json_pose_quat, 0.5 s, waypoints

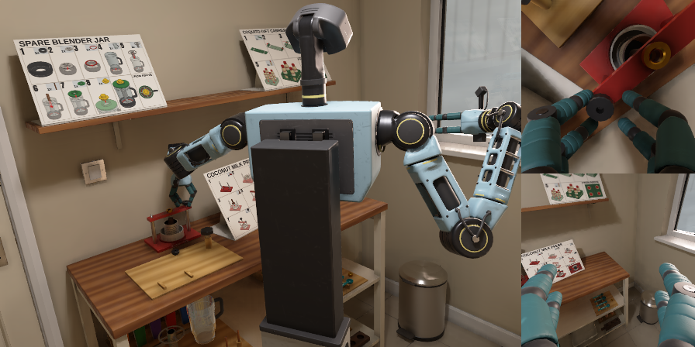R 342 -313 1341, 76 62 -20, 62 -78 -9, 112, tips 19 -66 131, 19 66 131, -19 66 131, -19 -66 131. L 342 690 1008, 1 2 -100, -37 93 1, 31, tips 18 23 132, 19 -24 132, -19 -20 131, -19 20 131. Base. Camera -948 -330 1588, 85 43 -29, 43 -90 -8
{"right": {"position": [0.342, -0.313, 1.341], "rotation": [0.239, -0.741, -0.227, -0.586], "gripper": 0.112, "thumb": [0.019, -0.066, 0.131], "index": [0.019, 0.066, 0.131], "middle": [-0.019, 0.066, 0.131], "ring": [-0.019, -0.066, 0.131]}, "left": {"position": [0.342, 0.690, 1.008], "rotation": [0.008, -0.187, 0.982, 0.009], "gripper": 0.031, "thumb": [0.018, 0.023, 0.132], "index": [0.019, -0.024, 0.132], "middle": [-0.019, -0.020, 0.131], "ring": [-0.019, 0.020, 0.131]}, "base": [0.000, 0.000, 0.000]}

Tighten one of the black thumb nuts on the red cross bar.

{"right": {"position": [0.341, -0.314, 1.341], "rotation": [0.240, -0.740, -0.226, -0.586]}, "left": {"position": [0.338, 0.684, 1.008], "rotation": [0.004, -0.195, 0.981, 0.002], "gripper": 0.016, "thumb": [0.021, 0.006, 0.125], "index": [0.019, -0.012, 0.128], "middle": [-0.019, -0.019, 0.131], "ring": [-0.019, 0.019, 0.131]}}
